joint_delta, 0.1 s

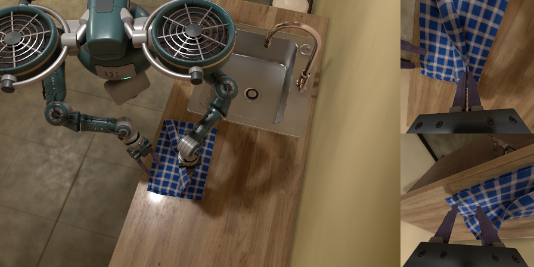R joints 52 9 -97 89 29 -57 50, 324 80 56, 35 35 -87, -71 71 0, 45. L joints 58 44 -76 87 68 -80 48, 360 220 91, 0 0 -100, -10 100 0, 3. Torso joints 754. Camera 873 231 1458, -44 2 -90, 5 100 0

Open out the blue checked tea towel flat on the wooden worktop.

R496470500437509528481500 L500500500500500500500502
